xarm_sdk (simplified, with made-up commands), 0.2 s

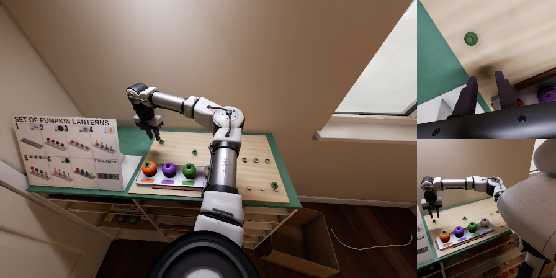R 780 206 989, 0 -1 -100, -38 -92 1, 29. Base. Camera 253 -8 1448, 73 -7 -68, -9 -100 0
arm.set_servo_cartesian([779.6, 205.6, 988.6, 179.7, -0.2, -22.6])
arm.set_gripper_position(223)
base.move(0.0, 0.0, 0.0)

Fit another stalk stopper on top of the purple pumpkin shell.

arm.set_servo_cartesian([818.4, 202.9, 974.6, 179.9, -0.6, -22.6])
base.move(-0.2, -0.1, 0.0)
